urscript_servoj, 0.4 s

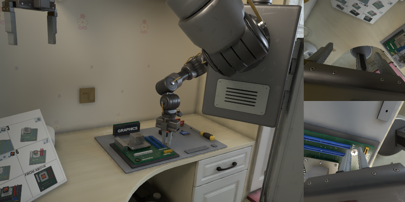R joints 60 45 -97 110 -69 -29 67, 380 -293 823, 0 0 -100, -99 11 0, 18. L joints 138 25 -133 84 -78 44 137, 556 309 1306, 0 0 -100, 0 -100 0, 110. Torso joints 850. Base. Camera 9 787 1351, 38 -88 -27, -91 -41 7
servoj([1.0483, 0.7868, -1.6986, 1.9149, -1.2019, -0.5072, 1.1679]) # right
rq_move(213) # right
servoj([2.4135, 0.4381, -2.3227, 1.4683, -1.3570, 0.7689, 2.3914]) # left
rq_move(0) # left
set_torso([0.850])
set_base([0.000, 0.000, 0.0000])

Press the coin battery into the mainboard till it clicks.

servoj([1.1688, 0.4526, -1.7938, 1.7652, -1.2398, -0.4286, 1.0894]) # right
rq_move(222) # right
servoj([2.4137, 0.4384, -2.3232, 1.4675, -1.3573, 0.7697, 2.3904]) # left
